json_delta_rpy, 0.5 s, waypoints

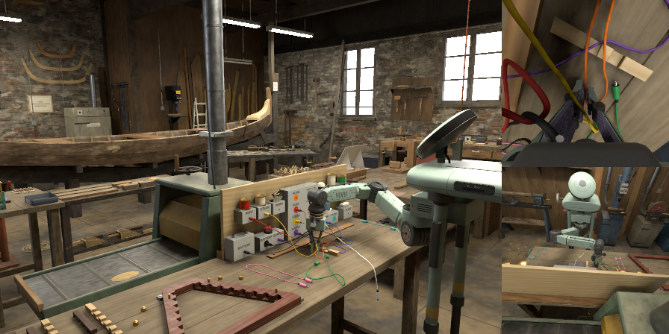R 627 166 39, 3 1 -100, -90 -44 -3, 4. Base. Camera -389 1554 698, 71 -69 -16, -70 -72 -2

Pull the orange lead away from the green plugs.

{"arm": {"position": {"x": -0.3, "y": 0.4, "z": -2.6}, "rotation": {"roll": 0.4, "pitch": 0.0, "yaw": 0.0}, "grip": 0.53}, "base": {"forward": 0.1, "left": 0.0, "turn_left": 0.0}}
